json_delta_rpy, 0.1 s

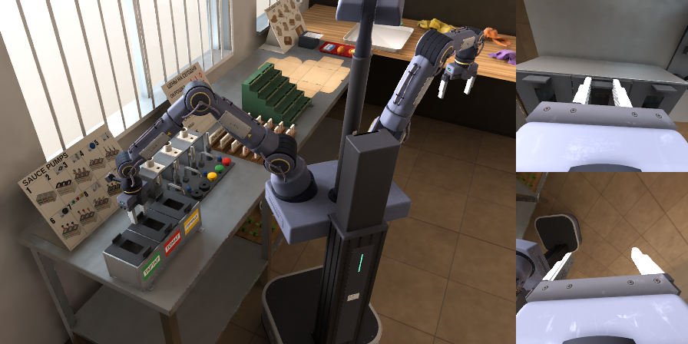R 182 -566 377, 0 0 -100, 0 -100 0, 110. L 112 698 138, 0 -1 -100, 71 -71 0, 39. Base. Camera -1102 655 1232, 75 -24 -62, -30 -95 0

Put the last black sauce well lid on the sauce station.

{"left": {"position": {"x": -0.1, "y": 0.5, "z": -0.2}, "rotation": {"roll": 0.1, "pitch": 0.1, "yaw": 0.1}, "grip": 0.25}}
